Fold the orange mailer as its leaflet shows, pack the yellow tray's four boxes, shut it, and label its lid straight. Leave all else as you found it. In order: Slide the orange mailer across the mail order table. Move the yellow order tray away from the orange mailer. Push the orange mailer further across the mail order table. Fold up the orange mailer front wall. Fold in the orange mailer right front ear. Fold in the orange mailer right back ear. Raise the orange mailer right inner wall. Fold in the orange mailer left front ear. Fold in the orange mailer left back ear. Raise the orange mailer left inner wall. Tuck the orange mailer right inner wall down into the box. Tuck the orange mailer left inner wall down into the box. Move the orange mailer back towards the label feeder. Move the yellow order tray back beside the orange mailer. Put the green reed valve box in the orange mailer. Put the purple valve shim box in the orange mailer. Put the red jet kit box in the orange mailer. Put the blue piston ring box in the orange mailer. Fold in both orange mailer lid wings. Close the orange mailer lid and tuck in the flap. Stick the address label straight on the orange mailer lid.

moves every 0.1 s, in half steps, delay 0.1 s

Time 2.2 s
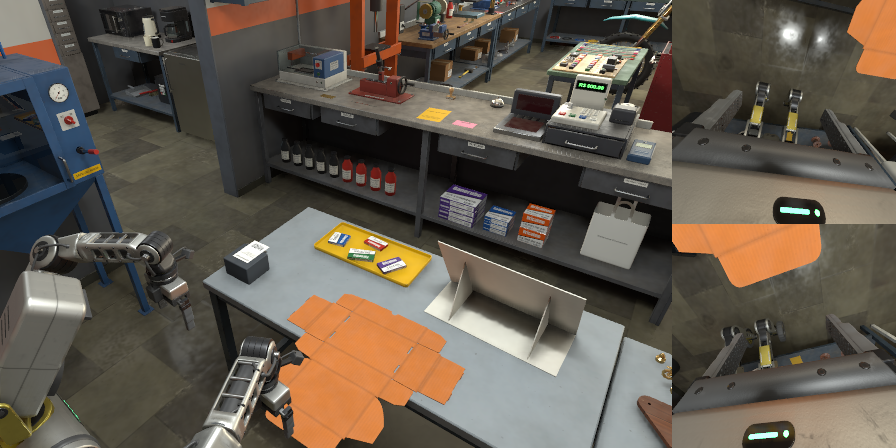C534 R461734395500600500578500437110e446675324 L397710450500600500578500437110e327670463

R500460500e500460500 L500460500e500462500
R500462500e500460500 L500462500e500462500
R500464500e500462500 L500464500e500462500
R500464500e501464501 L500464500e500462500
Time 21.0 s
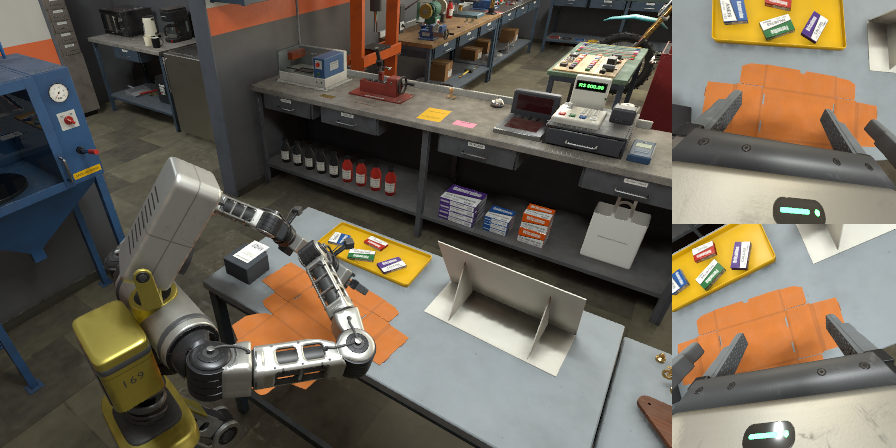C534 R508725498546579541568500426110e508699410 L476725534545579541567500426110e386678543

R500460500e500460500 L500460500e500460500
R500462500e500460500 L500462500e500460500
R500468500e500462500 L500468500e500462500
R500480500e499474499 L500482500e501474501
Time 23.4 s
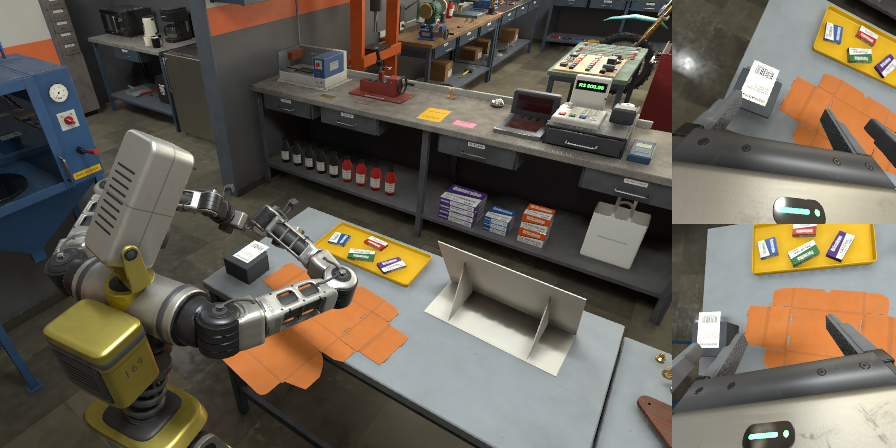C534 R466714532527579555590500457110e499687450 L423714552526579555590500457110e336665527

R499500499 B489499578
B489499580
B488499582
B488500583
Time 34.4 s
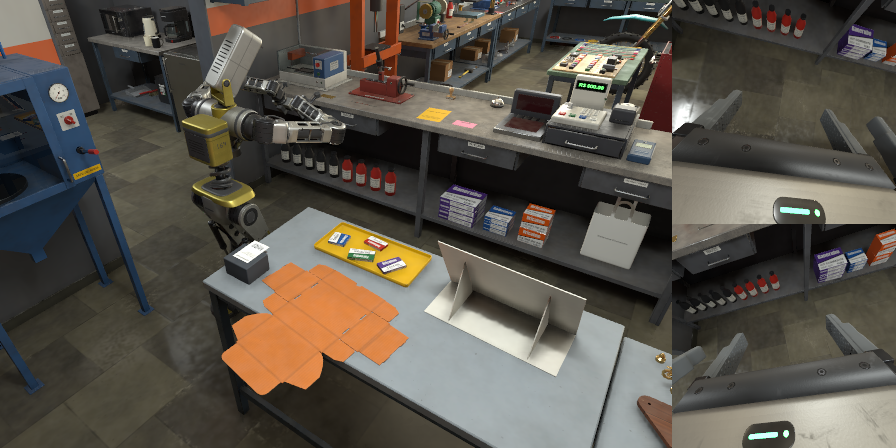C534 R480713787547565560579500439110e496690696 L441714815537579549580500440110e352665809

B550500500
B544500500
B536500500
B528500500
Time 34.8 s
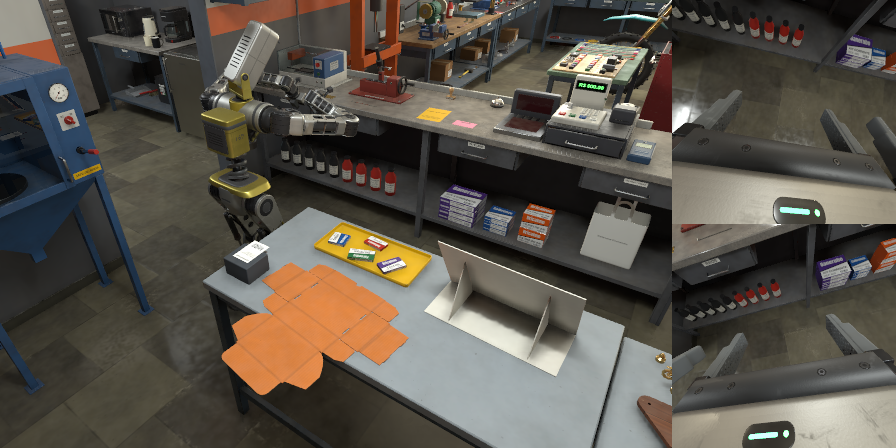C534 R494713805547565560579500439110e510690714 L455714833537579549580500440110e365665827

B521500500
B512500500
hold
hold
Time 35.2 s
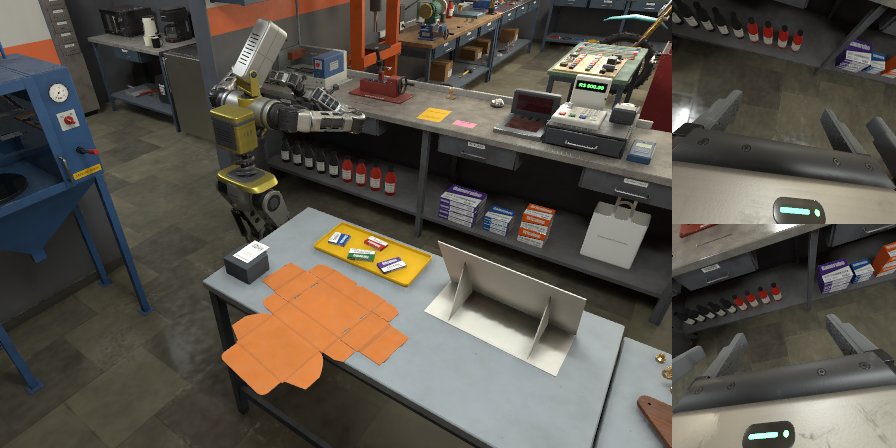C534 R499713813547565560579500439110e515690722 L461714841537579549580500440110e371665834

hold
hold
hold
hold
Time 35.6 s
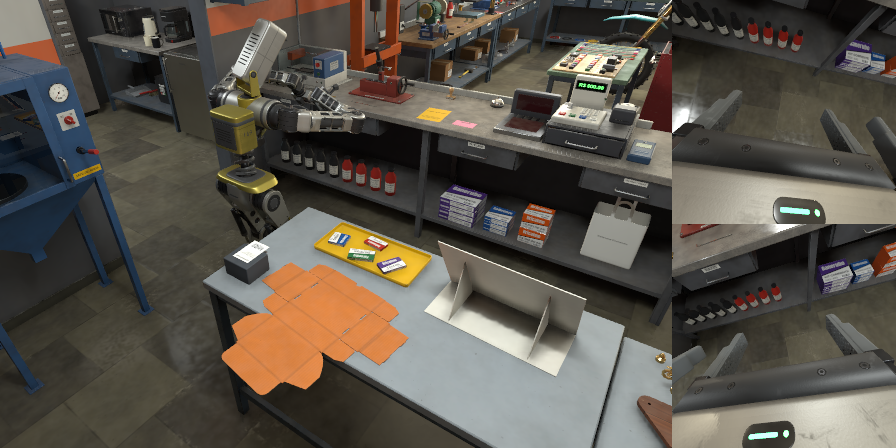C534 R499713813547564561579500439110e515690722 L461714841537579549580500440110e371665834

hold
B506500500
B520500500
B534500500
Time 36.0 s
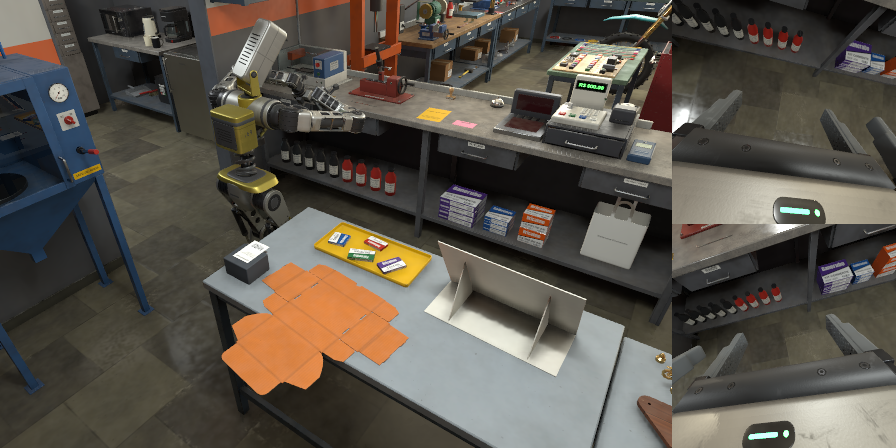C534 R500713814547564561579500439110e516690722 L462714842537579549580500440110e372665835

B540500500
B536500500
B523500500
B508500498
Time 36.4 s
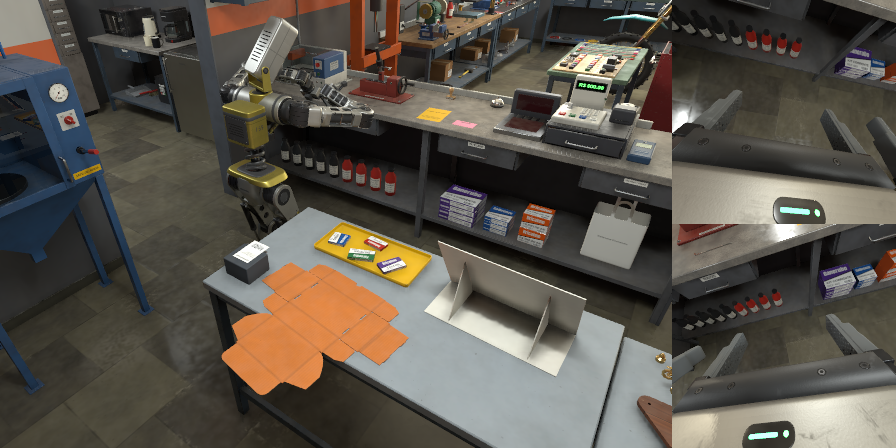C534 R511714827547565560579500439110e525690735 L472715855537579548580500440110e381665847

B503500494
B506500488
B513500481
B519499474
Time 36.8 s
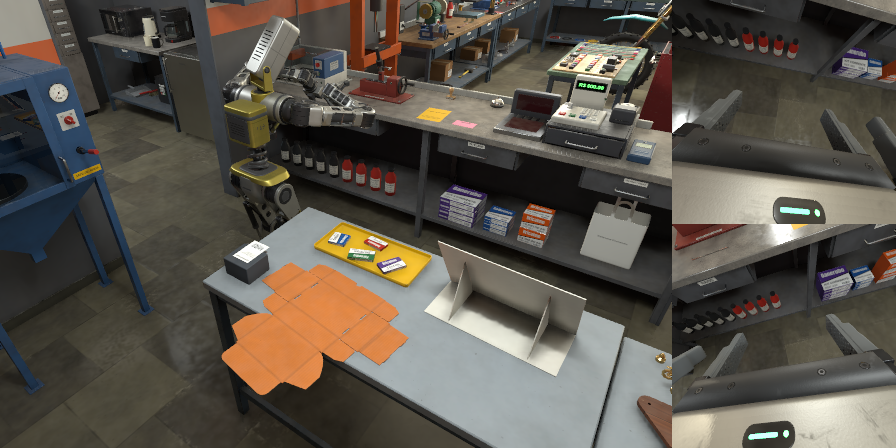C534 R514713826548564559578500437110e528690735 L476714855539579548578500438110e385665850

L503500500 B523499467
R501500499 B527499461
R501500499 B532499455
B536499449
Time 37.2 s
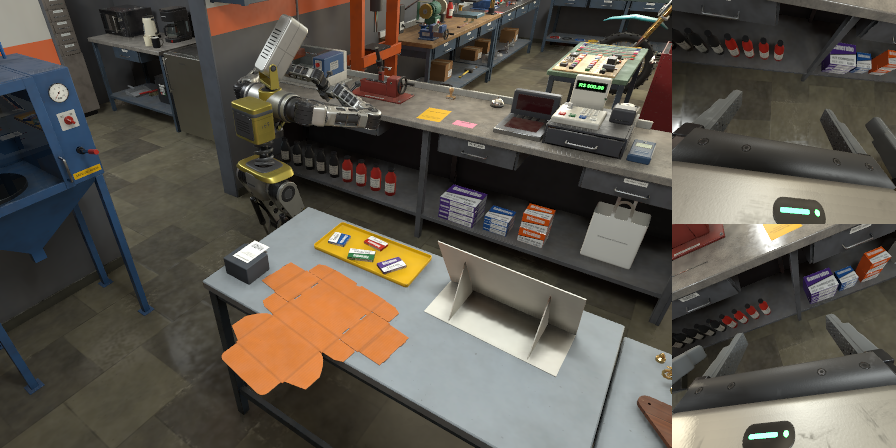C534 R528713823554564555571500430110e534690731 L493714855543579544572500431110e404665859

R503502500 L503502500 B539498444
B542497439
B546497435
B549497431
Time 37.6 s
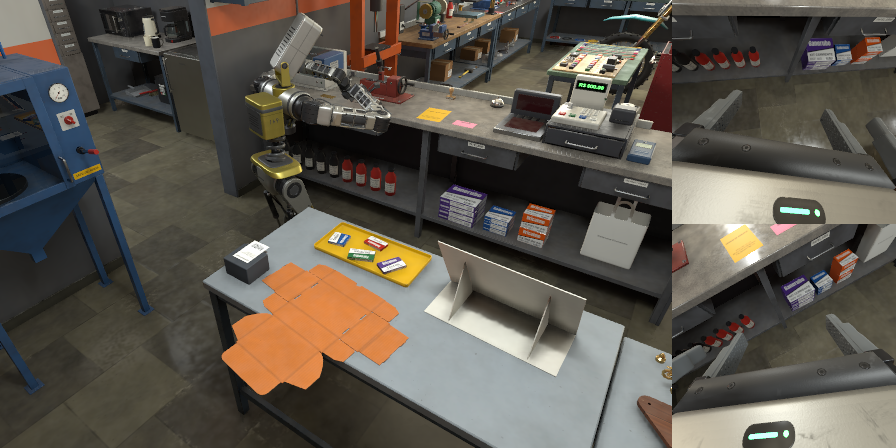C534 R557713812563564543556500417110e543690722 L530714850550579535557500418110e437665871

B551497427
R501500499 B552496424
B554496422
B556496420
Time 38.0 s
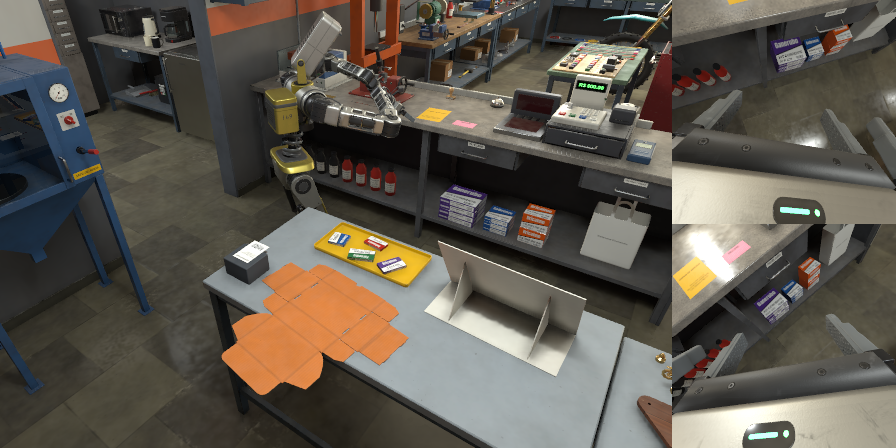C534 R588713792571564528536500407110e553690708 L569714836557579522537500407110e483665877

B557496418
B558496418
R500500497 B558496418
B557495418
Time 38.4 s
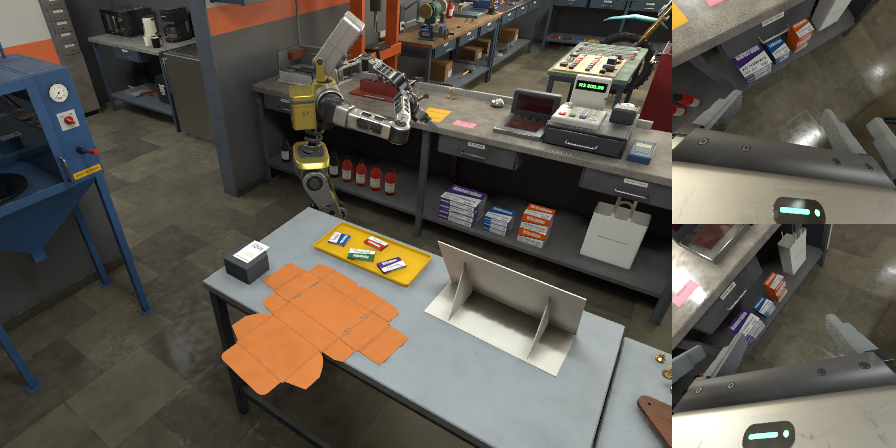C534 R615713763576564509512500401110e560690690 L608714810561579508513500401110e534665871

B556495418
B555496420
B554496422
B553496425
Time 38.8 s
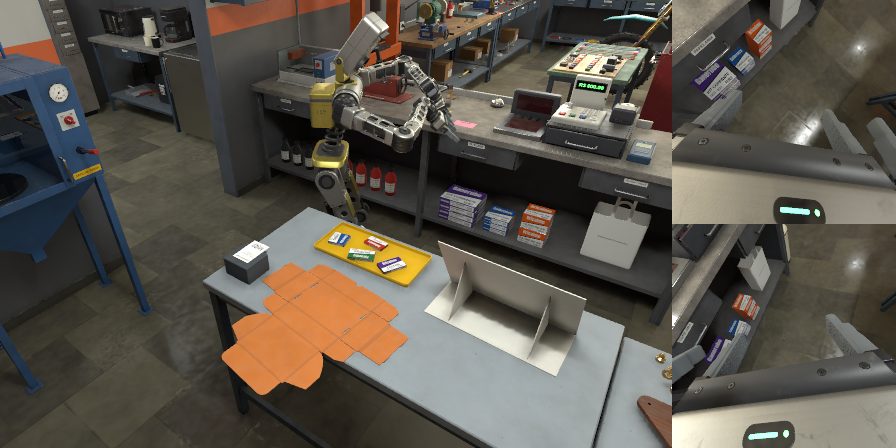C534 R634713728576564490487500401110e563690671 L639714776561579492488500401110e583665853

B550497428
B547497432
B545497436
B542498440
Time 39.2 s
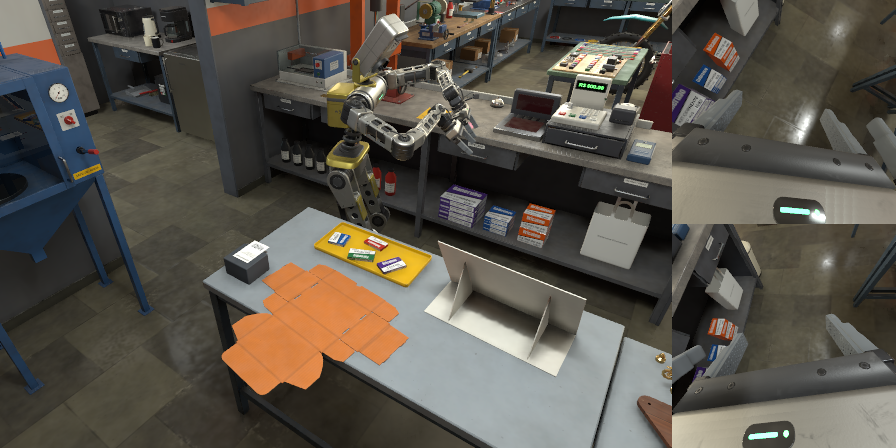C534 R643713695572564474466500406110e561690654 L658714740557579479466500406110e621665827

B538498445
R500500503 B534499451
B530499457
B526499463
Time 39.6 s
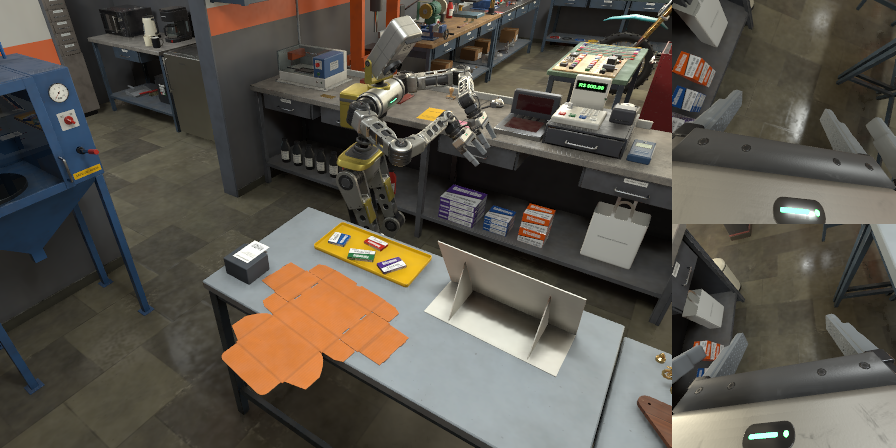C534 R645713669567564462451500413110e557690642 L667714711553579470451500413110e646665802

B521499469
B517500475
L500498503 B512500482
R503498503 L502500504 B508500489
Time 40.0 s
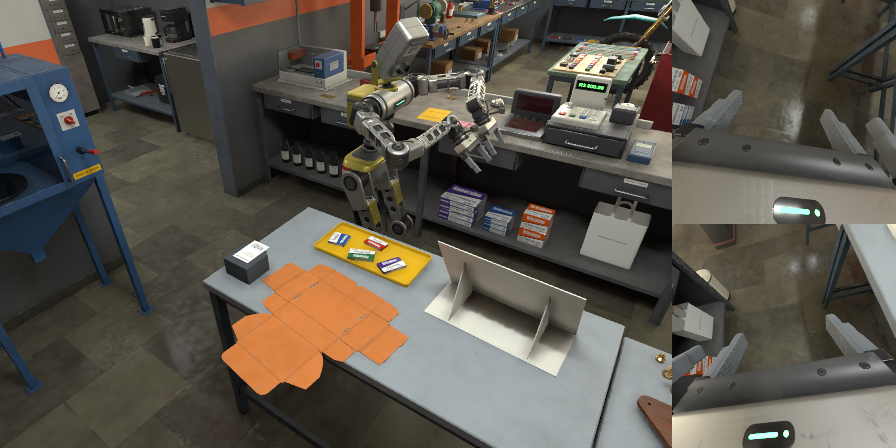C534 R644713655563564456443500418110e554690635 L670714695550579465444500417110e658665785

hold
R499498501 B505500500
B511500501
R501502499 B520500500
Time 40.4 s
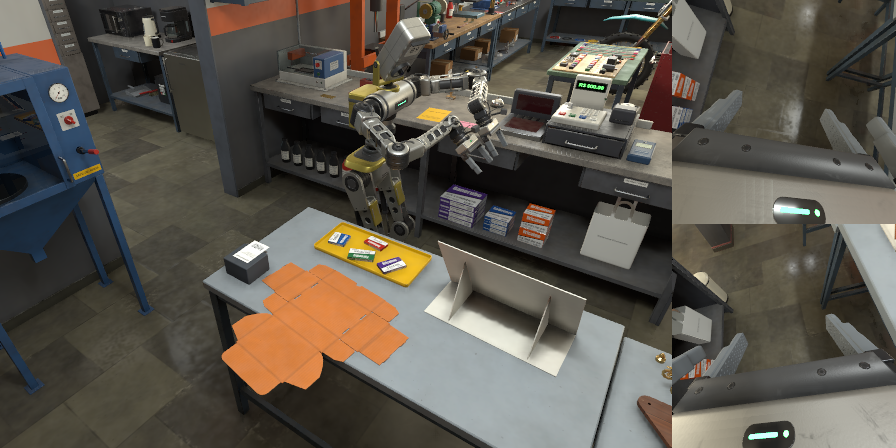C534 R644713653562564456442500419110e554690633 L671714693550579465443500418110e661665782

B529500500
B537500500
B544500500
B550500500
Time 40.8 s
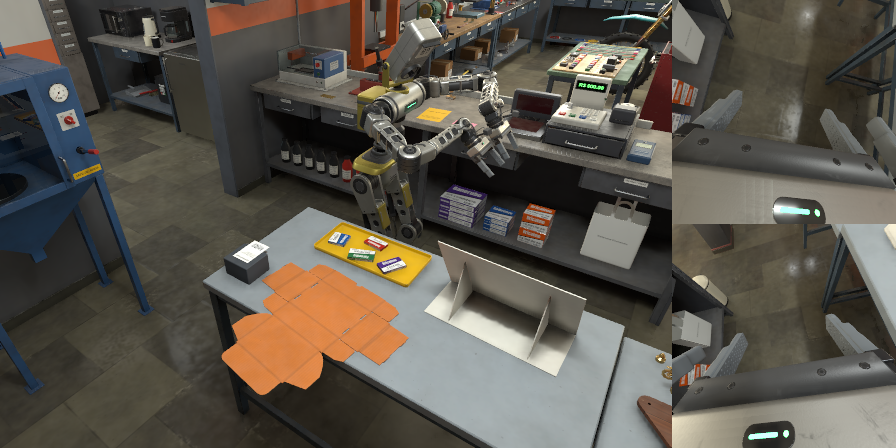C534 R656713645562564456442500419110e564690627 L683714684550579465443500418110e670665775

B555500500
B560500500
B564500500
B567500500
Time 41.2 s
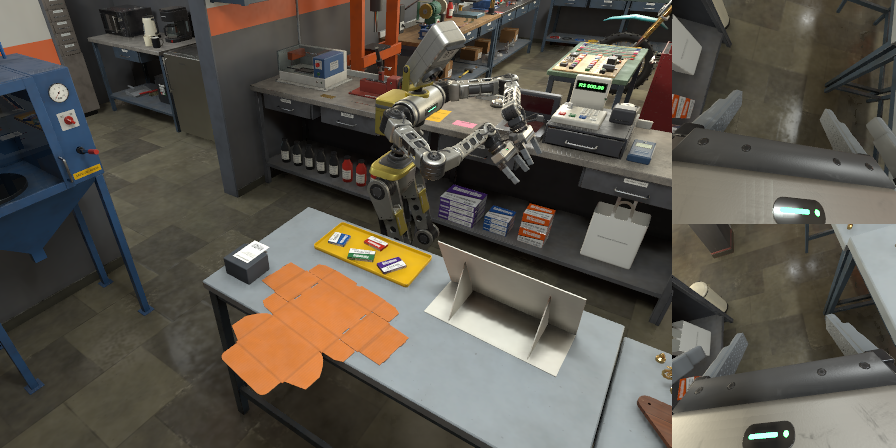C534 R677713630562564456442500419110e584690613 L703714670550579465443500418110e690665761

B568500500
B569500500
B569500500
B567500500
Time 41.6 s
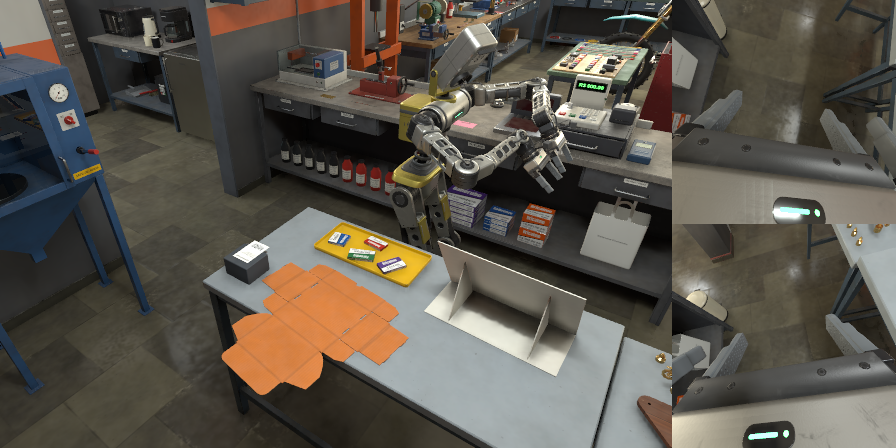C534 R702713613562564456442500419110e608690595 L728714652550579465443500418110e715665744

B565500500
B562500500
B558500500
B552500500
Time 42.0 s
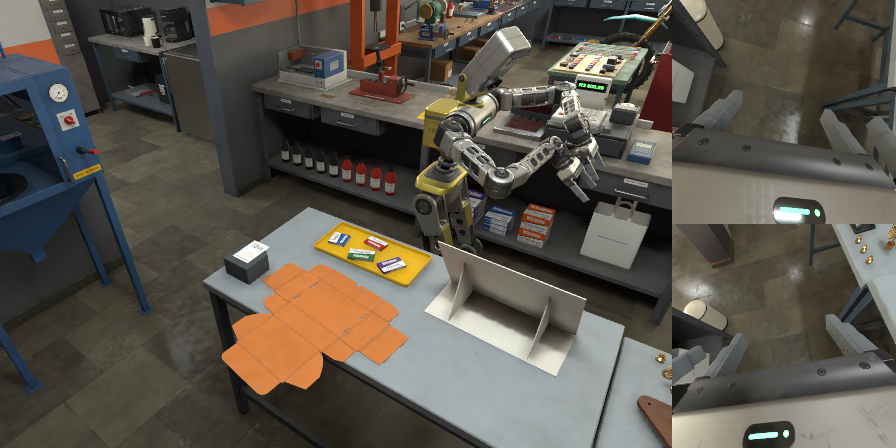C534 R725713596562565456442500419110e632690579 L752714636550579465443500418110e739665727

B546500500
B540500500
B533500500
B525500500
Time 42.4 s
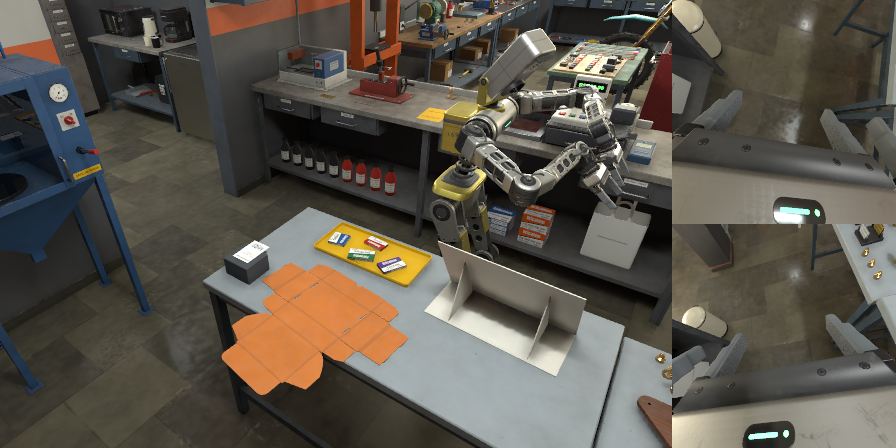C534 R741713585562565456442500419110e649690566 L768715624550579465443500418110e756665715

B516500500
B508500500
hold
hold
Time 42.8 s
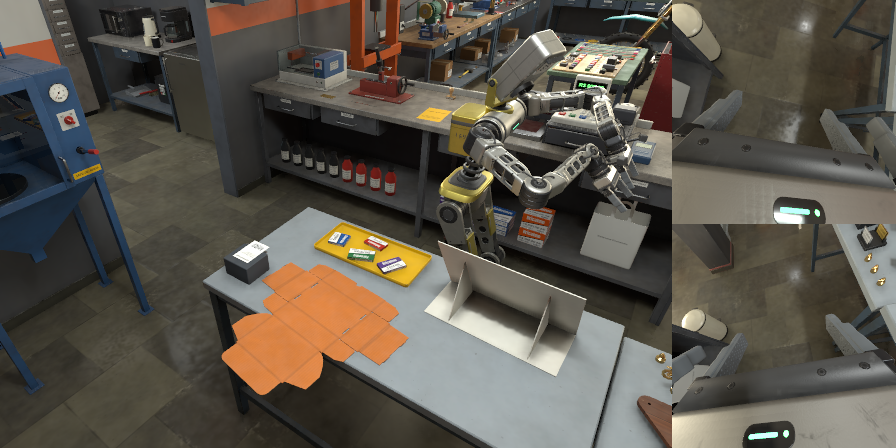C534 R746713581562565456442500419110e656690562 L773714621550579465443500418110e763665710

hold
hold
R494502500501500501500 L500504506
R468514506509500511500 L494524533
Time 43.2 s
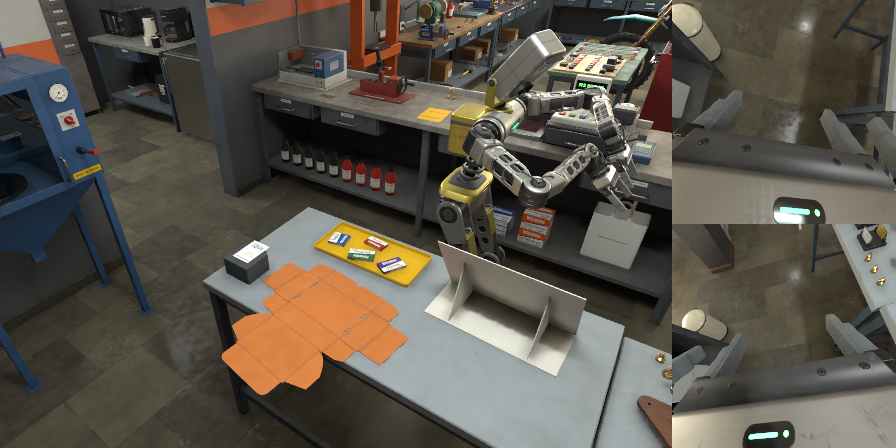C534 R746713581562565456442500419110e656690562 L773714621550579465443500418110e762665710

R437526513515500522500 L490544564
R424530515517500526500 L488554578499500499500
R421530515517500526500 L488556578
R420532514520500526500 L489556577
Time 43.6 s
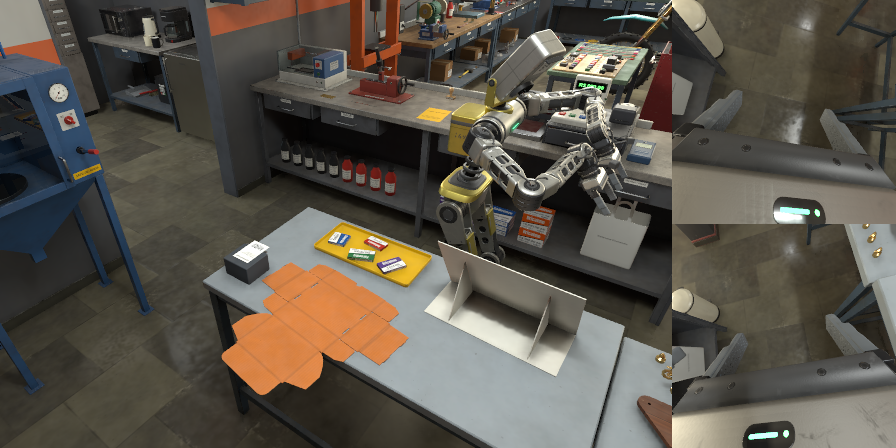C534 R733719584551578463442500418110e651690560 L771724635550578464443499418110e763670721

R421532512520500526500e460498488 L488554578500500497500
R423532513520500526500e463494490 L488554578500502497500e485520573
R421532515518500527500 L488554578
R423532513518500527500 L489554577500500500500
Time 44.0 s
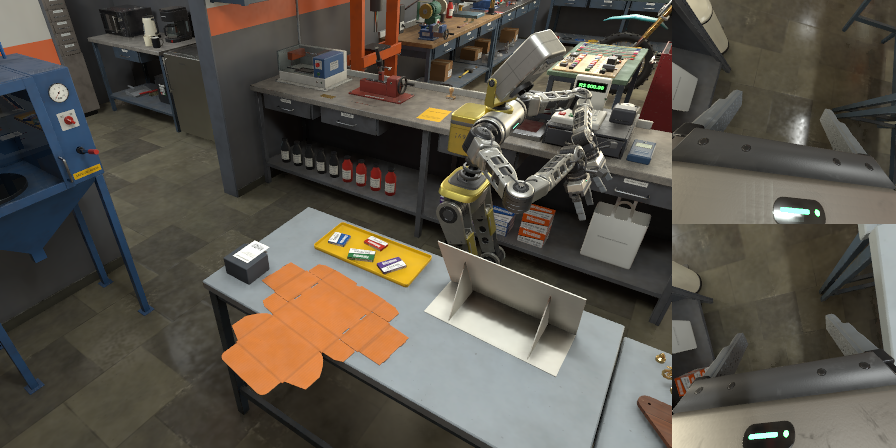C534 R715726587535591476442500418110e641690557 L768736652551578463442500419110e761676737

R428530513517500523500 L488556578
R457518509511500515500 L488554578499500499500
R486506503 L488554578
L489556577
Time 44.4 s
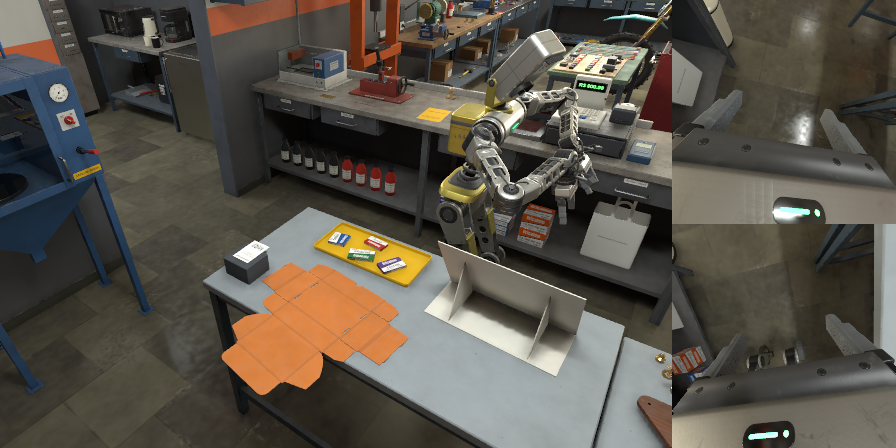C534 R703731589521597485442500418110e634691556 L765748669552577463442500419110e755681754

L489552571
L492530544
hold
L501500501501500499500
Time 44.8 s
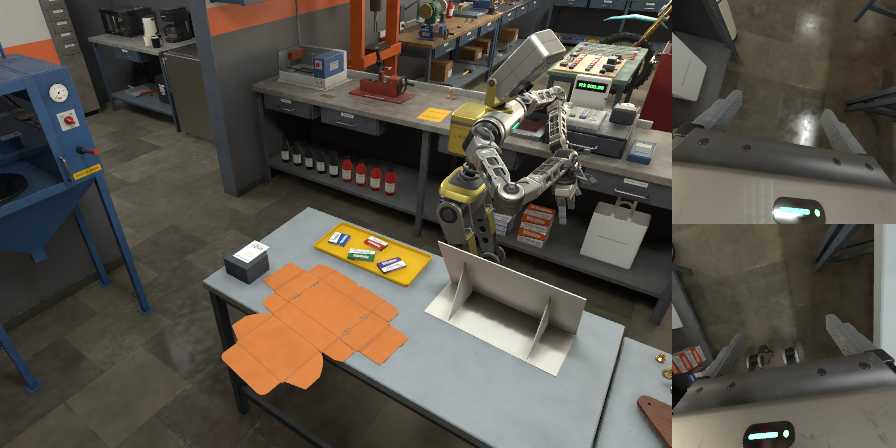C534 R703731589521597485442500418110e634691556 L763757682552577463442500419110e747682766

hold
L500500500
hold
B500500497
B501500491
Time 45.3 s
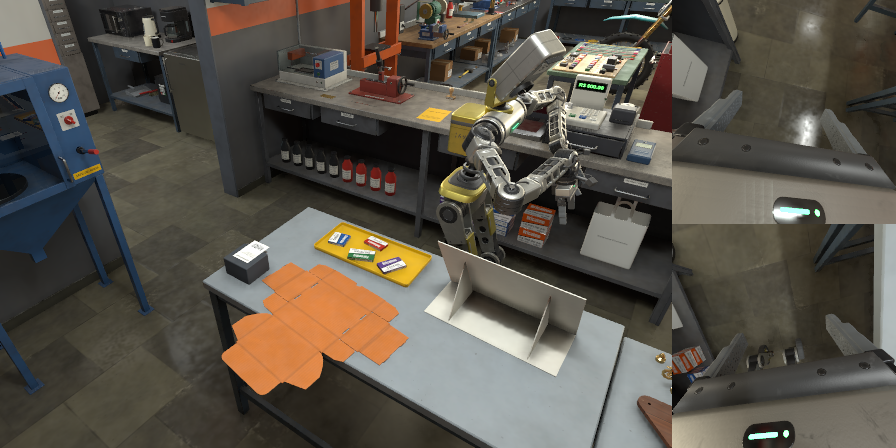C534 R703731589521597485442500418110e634691556 L764757682552577463442500419110e747682766

B502500483
B502500477
R499500499 B503500471
L499500499 B504500464
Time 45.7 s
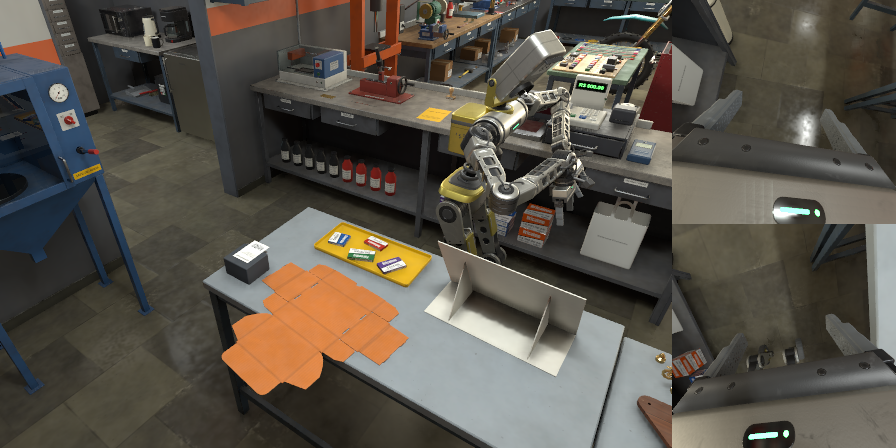C534 R700731587521597484439500420110e629691556 L764757677551577461439500421110e751682761

R499500499 B505500458
B505500453
B506499447
L500500500 B506499442
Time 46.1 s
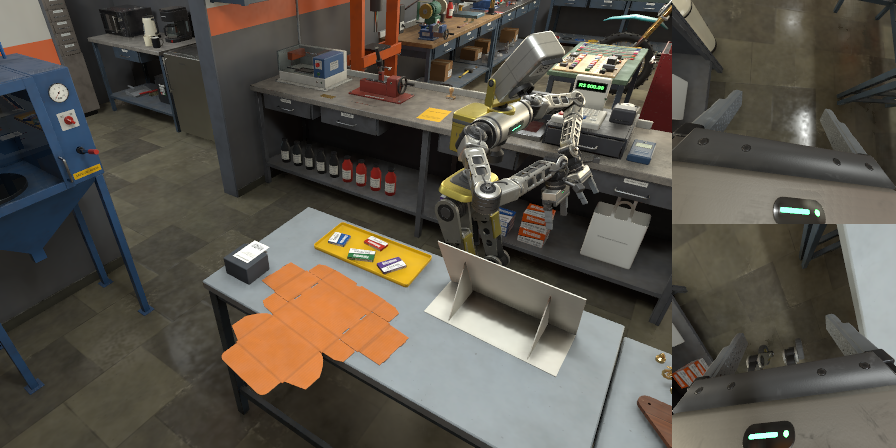C534 R688731579518597482429500429110e614691558 L764757660545577455429500430110e762683745

L500500497500502500500 B507500437
B507500433
R500500500 B508500430
B508499427
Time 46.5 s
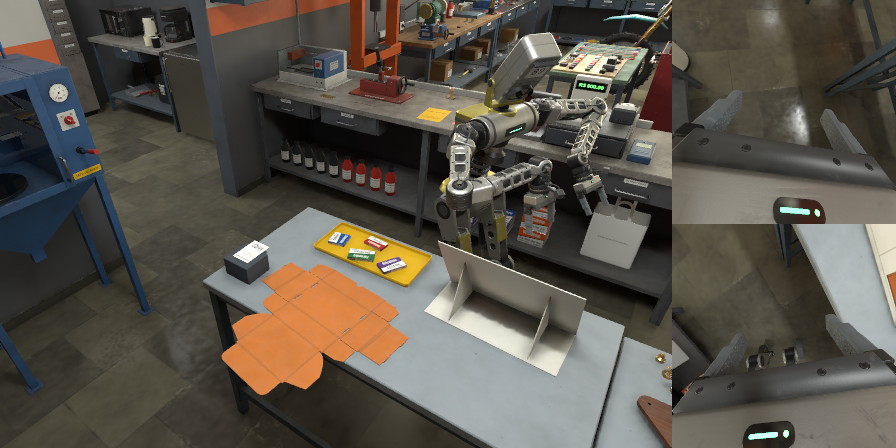C534 R670730571515597478417500444110e594691565 L760757635535577446416500446110e774683720

B508499423
B509499421
B509500419
R500500500 B509499418
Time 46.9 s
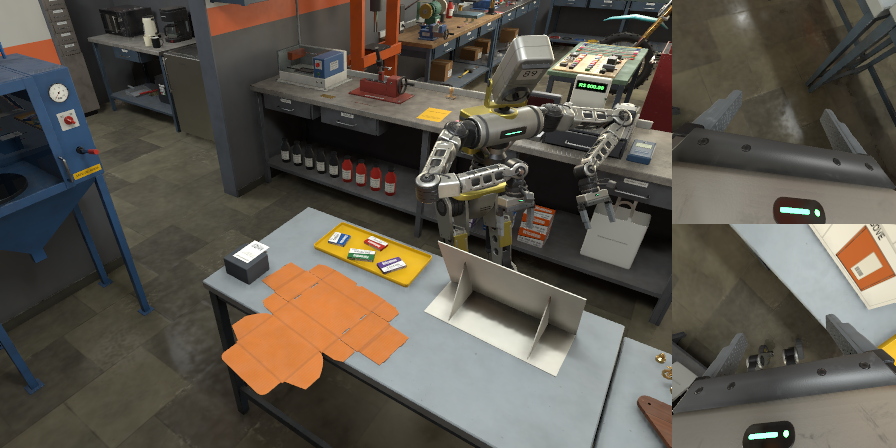C534 R650731566510597476407500462110e571691578 L751757611524577440407500464110e783683687

B509499417
B509499417
B509500417
B509500418
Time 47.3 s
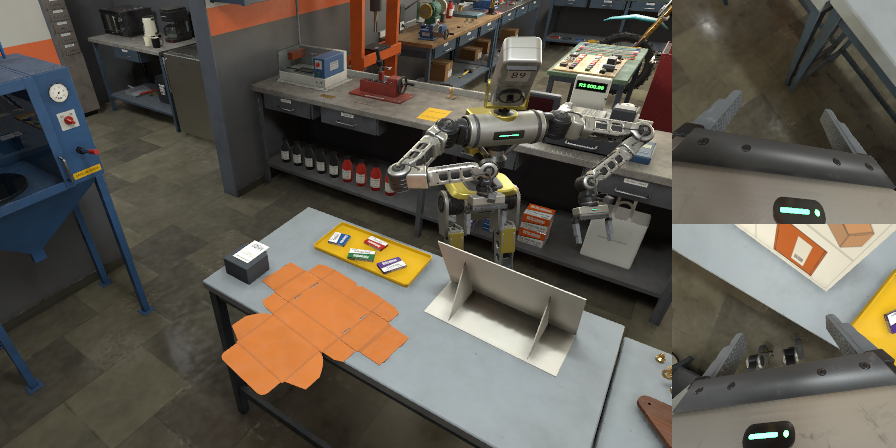C534 R620731567503597474400500490110e550691598 L730757581506577436400500492110e783683649

B509499420
B508499422
B508499424
B508500427
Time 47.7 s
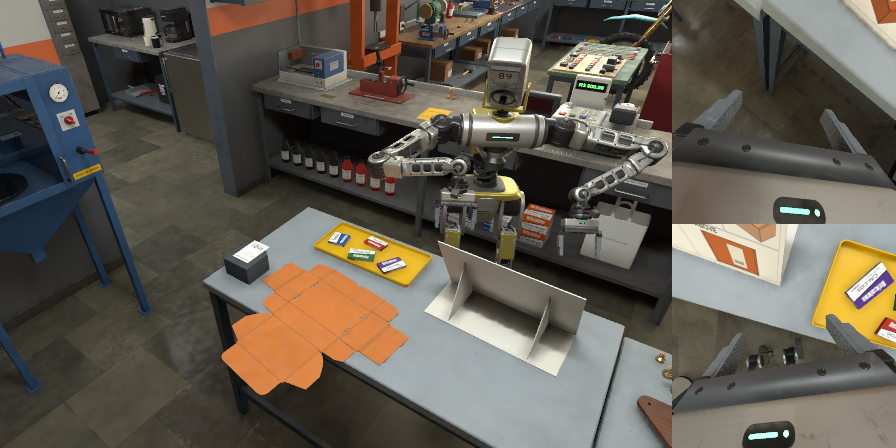C534 R596731574496597474401500515110e535691622 L706757561490577437401500516110e774683614

B508500431
B507499435
B507499439
B506500444
